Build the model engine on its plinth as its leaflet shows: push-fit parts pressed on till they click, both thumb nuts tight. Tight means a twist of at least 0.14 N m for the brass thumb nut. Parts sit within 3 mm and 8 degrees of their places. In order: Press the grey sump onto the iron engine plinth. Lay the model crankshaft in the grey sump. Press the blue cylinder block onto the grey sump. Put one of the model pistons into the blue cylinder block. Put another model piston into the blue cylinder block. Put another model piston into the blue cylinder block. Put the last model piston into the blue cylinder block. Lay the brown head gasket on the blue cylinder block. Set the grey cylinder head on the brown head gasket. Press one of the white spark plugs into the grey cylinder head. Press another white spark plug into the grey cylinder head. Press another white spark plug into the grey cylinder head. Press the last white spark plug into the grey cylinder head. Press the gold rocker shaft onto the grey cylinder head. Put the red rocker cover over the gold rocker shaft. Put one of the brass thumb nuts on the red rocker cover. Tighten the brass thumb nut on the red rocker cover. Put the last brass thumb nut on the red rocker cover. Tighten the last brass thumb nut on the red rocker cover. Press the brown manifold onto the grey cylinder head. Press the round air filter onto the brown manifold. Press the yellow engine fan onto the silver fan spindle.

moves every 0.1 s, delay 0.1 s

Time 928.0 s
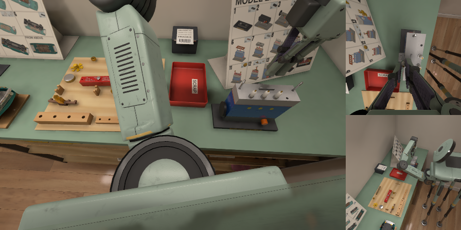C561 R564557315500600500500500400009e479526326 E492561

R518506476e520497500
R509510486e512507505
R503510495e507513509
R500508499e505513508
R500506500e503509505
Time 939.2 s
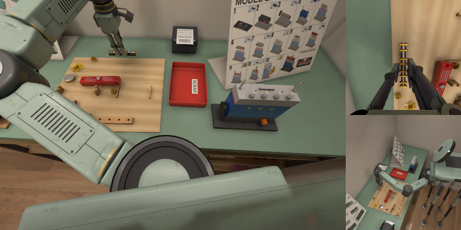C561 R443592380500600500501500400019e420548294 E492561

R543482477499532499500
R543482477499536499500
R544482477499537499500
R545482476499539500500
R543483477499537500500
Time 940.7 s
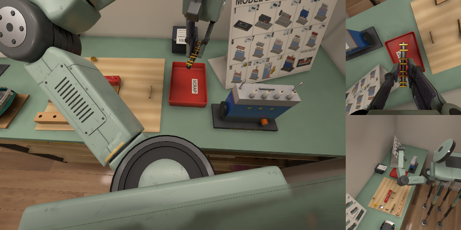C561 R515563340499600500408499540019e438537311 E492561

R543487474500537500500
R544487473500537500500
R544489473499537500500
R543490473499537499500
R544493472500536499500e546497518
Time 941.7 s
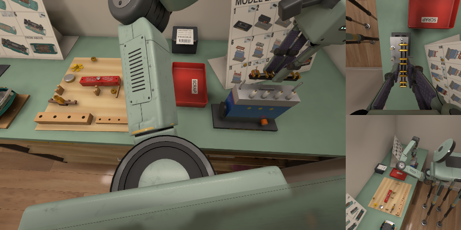C561 R561557312498600500504500600019e482533331 E492561

R501514499
R500509501
R500506501
R500504500
R500502500
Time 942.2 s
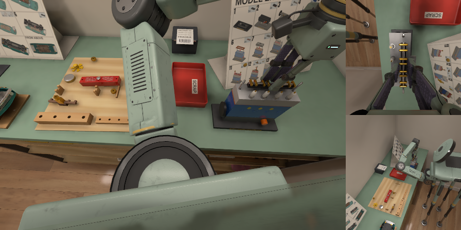C561 R563564311500600500504500600019e482537333 E492561

hold
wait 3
R500501499
R500502499
R500504500
R500505500
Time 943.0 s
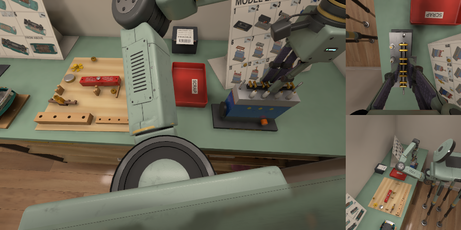C561 R563565311500600500504500600019e482537333 E492561

R500506500
R500506500
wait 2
R500506500
R500509500
R500512500
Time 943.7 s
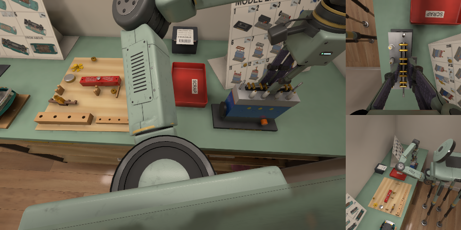C561 R563567311500600500504500600019e482538334 E492561

R500514500
hold
hold
R500510500
R500506500
R500504500
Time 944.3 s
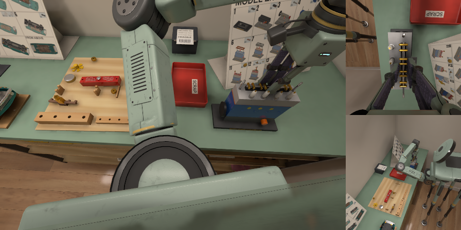C561 R563567311500600501504499600019e482538334 E492561

R500502499
R500501499
hold
hold
R500501500499500500510
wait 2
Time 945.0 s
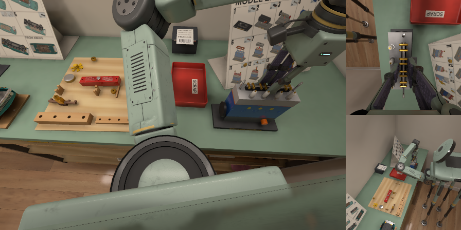C561 R563567311500600500504500600023e482538333 E492561

hold
hold
hold
R500488500e501491496
R499476500500500500515
R492475500
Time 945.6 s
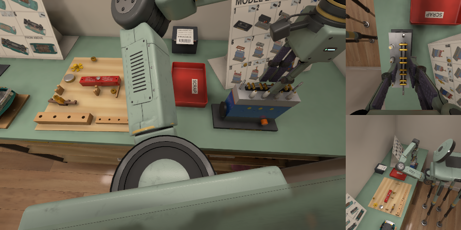C561 R563563311500600500504500600029e482537333 E492561

R482481502500498500500
R468487504500488500500
R455490506500477501500
R450493508500469501500e446494478
R448496510500464500500e442494471
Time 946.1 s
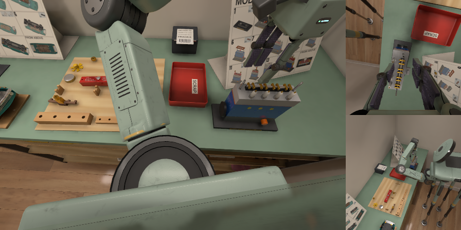C561 R549555312500600500486500599044e470534328 E492561

R447499510500461500500e443498467
R447502511499460501500e447501464
R449505511499461501500e452502462
R449506512500461501500e455503459
R450507512500462501500e460505458
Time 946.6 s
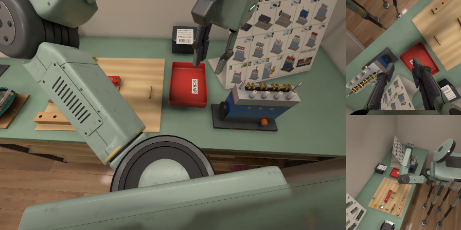C561 R521555318500600500424500565044e440533310 E492561

R450509513500462501500e465506457
R450510514500462501500e469506457
R450511514500461500500e474497448
R450513514500461500500e480490443
R450513514500461501500e486492450
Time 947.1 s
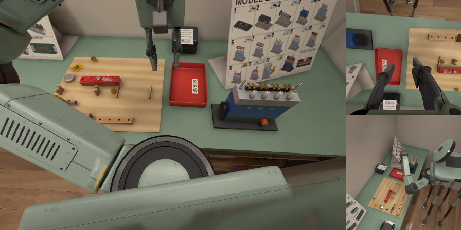C561 R490561326501600499401501490044e421535285 E492561

R451514514500462501500e489498461
R452515514500462501500e492501468
R451516515501461501500e494501471
R452516515501461501500e495503477
R454517515500462501500e495506484
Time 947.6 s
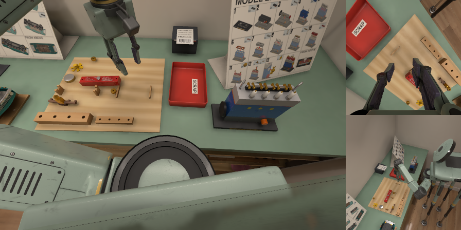C561 R463569333501600500433500426044e415534263 E492561

R452518515500462500500
R452519516501466501500
R454519516501474501500
R454519516501485501500
R454520516
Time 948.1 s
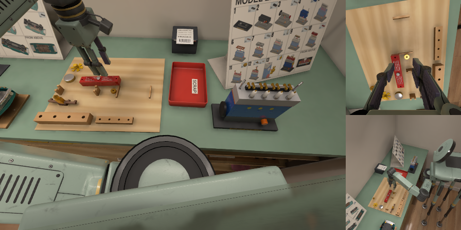C561 R437579341501600500488500401044e413537257 E492561

R457520515500500501500e496510505
R460520514e498506505
R471516510e499504504
R482513507e499505503
R492508504
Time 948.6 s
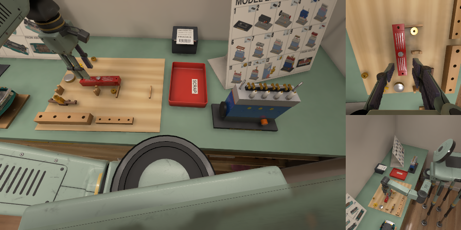C561 R416589347501600499490499401044e411543259 E492561

R498506502
hold
hold
hold
hold
R505501500500499500494
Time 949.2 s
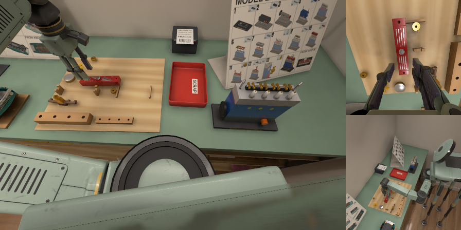C561 R415591348500600500489500401044e411544259 E492561

R509502500500497500500
R511503501500497500500
R510503501500497499500
R510503500500497499500
R510503500500497500500
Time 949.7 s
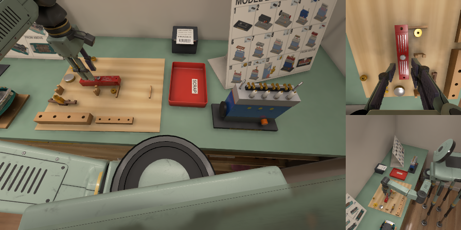C561 R419592348500600500494500400038e411543259 E492561

R510503500501497500500
R509503500501497500500
R505504500
R502505500
R500506500
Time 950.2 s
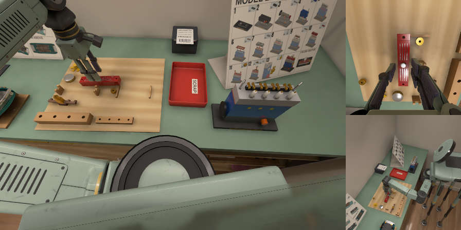C561 R424594348500600501499501400038e411543259 E492561

R499507500
R500508500
R500508500
R500508500
R500508500
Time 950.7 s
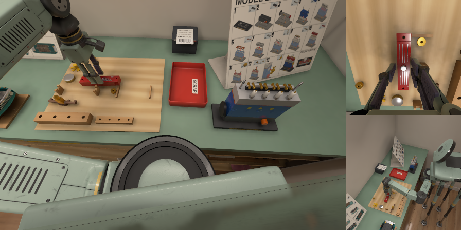C561 R424598348500600501499501400038e410545259 E492561

R500507500
R500507500
hold
hold
R500500500
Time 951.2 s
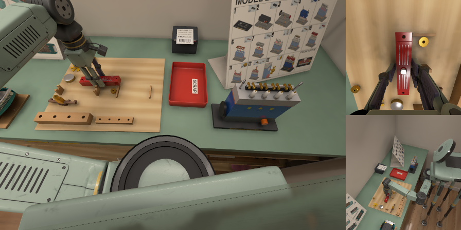C561 R424602348500600501499501400038e410547259 E492561

hold
R500500500500500500462
hold
hold
hold
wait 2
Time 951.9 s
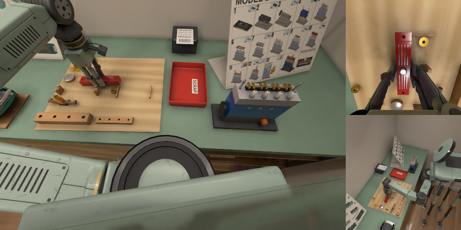C561 R424602348500600501499501400032e410547259 E492561

R500499500
R500492500
R500485500
R500484500
R500486500
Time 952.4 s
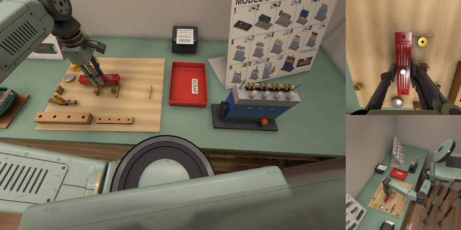C561 R424598348500600501499501400031e410546259 E492561

R500492500
hold
hold
R512494497499502500500
R525487494500506500500
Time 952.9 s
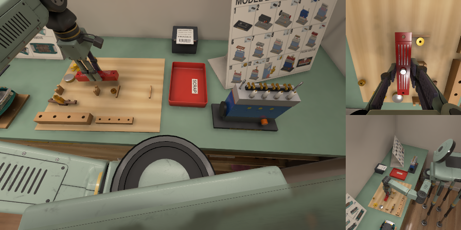C561 R424595348500600501499501400031e411544259 E492561

R537481491500517500500
R543479488499528499500
R547478488499533499500
R547479488500533499500
R547480488500533498500
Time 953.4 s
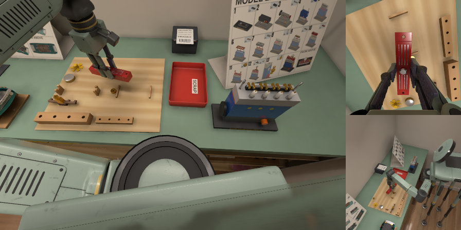C561 R444585344500600500462500407031e412540260 E492561

R547480487499533498500
R548480487499534499500e506494520
R548480488500533499500e507493522
R548481488500533499500e508495526
R548482488500534498500e510497530
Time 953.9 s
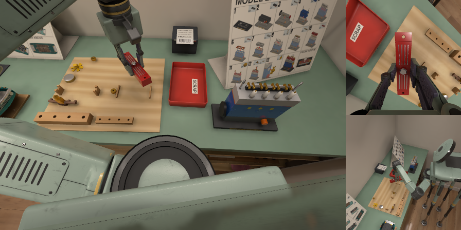C561 R468575337501600500418501443031e415538270 E492561

R548482488500533498500
R549482487500533499500
R548483487500533499500
R548484487500533499500e522493536
R550484487500534498500e527491537
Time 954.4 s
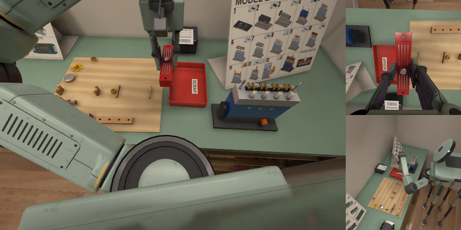C561 R496564330502600499400502508031e422535288 E492561

R550485486501534498500
R548486486501532498500
R548488486501532499500
R550489486501533499500e541492534
R551490485501534498500e544492531
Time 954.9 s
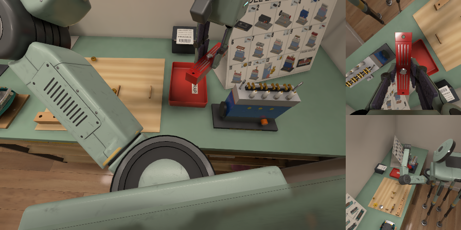C561 R524556322503600498425503566031e440531309 E492561

R550492485501532498500e546495528
R549495486501532498500e548498526
R548498486501531498500e548500523
R545501486502529498500e550508524
R534504489502523498500e543517523
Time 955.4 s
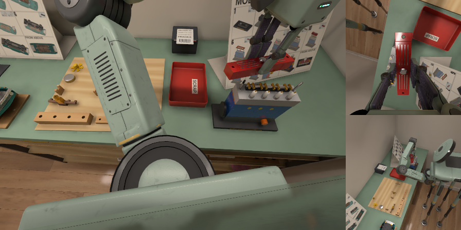C561 R551552314504600498479503598031e467528324 E492561

R522507492501516499500e529515516
R510508497
R502507499500502499500
R500505500
R500504500
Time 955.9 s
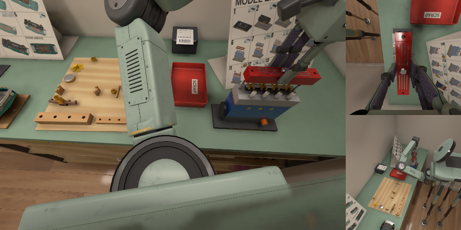C561 R562556311505600498505501600031e480534331 E492561

hold
hold
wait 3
R499501501
R499502501
R500504500
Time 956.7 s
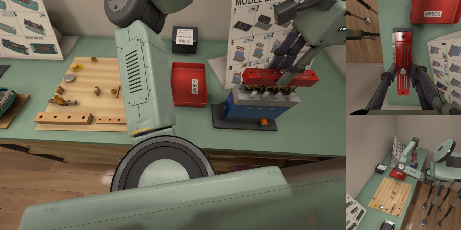C561 R562557311506600498505501600031e479535332 E492561

R500505500
R500505500
R500505500
hold
hold
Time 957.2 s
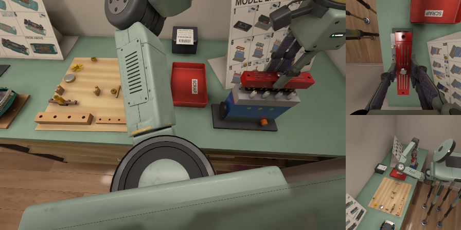C561 R562559311506600498504501600031e479536332 E492561

hold
R500509500
R500517500
R500517500
R500511499
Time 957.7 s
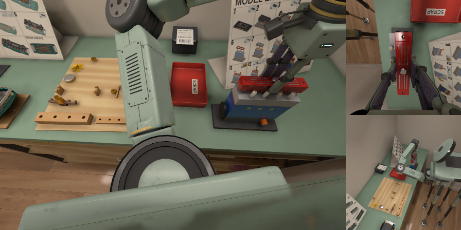C561 R562565311506600498504501600031e478538333 E492561

R500505499
hold
hold
R500502500500500500510
hold
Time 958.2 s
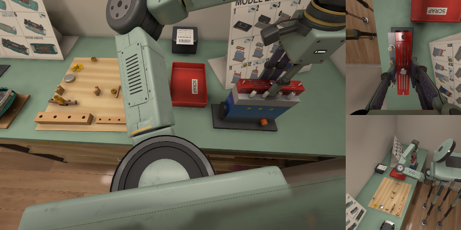C561 R562566311506600499504501600031e478540333 E492561

R500501500
hold
hold
hold
R500486500
R499473501500497501491
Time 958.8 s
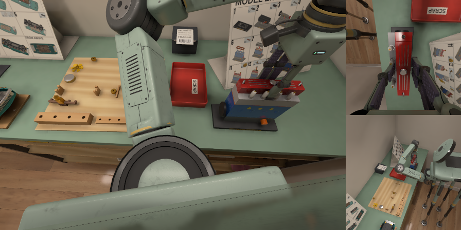C561 R562567311506600499504501600041e478540333 E492561

R491471504499486501500e491479488
R480477509499473501500
R468484515498463501500
R460492518498458501500
R457499520498457501500e451492473
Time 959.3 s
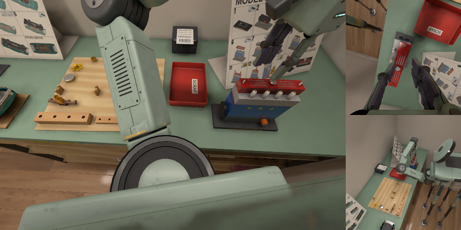C561 R553554315505600499468503595041e469530326 E492561

R455502521498456501500e452492469
R456504520498456502500e457494469
R456506521498455502500e460495467
R455508521498455501500e464496464
R455509520498456501500e468496463
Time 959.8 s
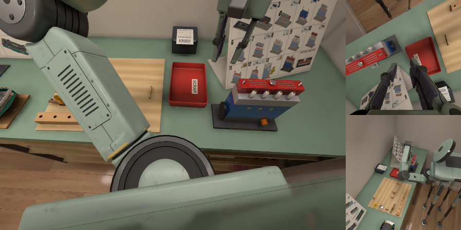C561 R529555326504600499408505539032e444528310 E492561

R457510519498457501500
R457510520498456502500e477506476
R457511520499456502500e480508479
R457512521499456502500e482501474
R457510520499457501500e485500475
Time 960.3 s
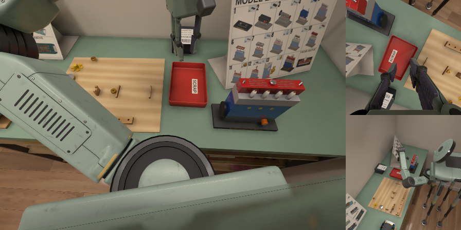C561 R505560337504600498410503456032e429529293 E492561

R457511520499456501500e486507482
R457512520499456501500e489505483
R456512521499455502500e492500482
R457511520499456502500e492506489
R458511520499456501500e493506491
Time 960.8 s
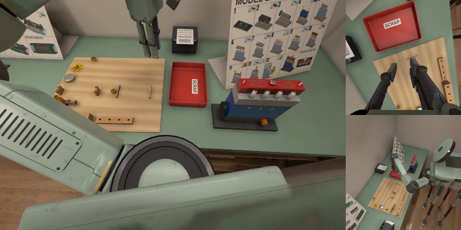C561 R481567348504600499473500404032e423530282 E492561

R457512521500456501500
R457511520500456502500e496503494
R457511520500456502500e495509500
R457512521500456501500
R458512521500456501500
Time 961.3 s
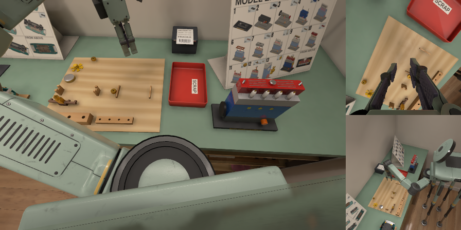C561 R457573359503600499554498416032e420534279 E492561

R459511521500456501500
R459510522500456502500e502502508
R457510522500456502500e500511513
R458511522500456501500e501511515
R458512522500456501500
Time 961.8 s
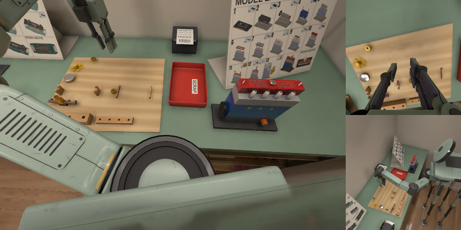C561 R433579370502600500599498485032e420536282 E492561

R459512522500456501500
R459513522500456501500
R461517522501457502500
R466520520501460502500
R479520513501469501500
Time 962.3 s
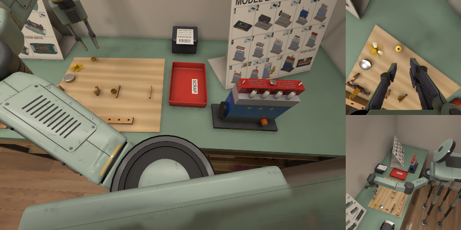C561 R410587381501600500577499563032e423540293 E492561

R490518507500479501500
R497512503500490501500
R500506502501497501500
hold
R501500500
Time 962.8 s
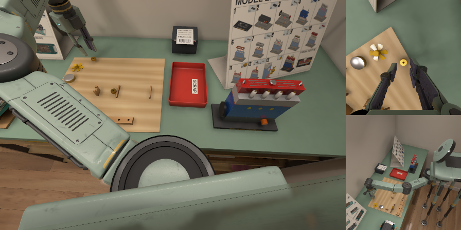C561 R404595385500600500551500586032e424544297 E492561

hold
hold
R501511500
R502522500
R501523500
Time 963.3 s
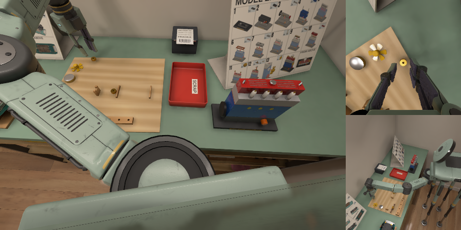C561 R404597385500600501551500586032e423545297 E492561

R500515500
R500508499
hold
hold
R500499500500500500468
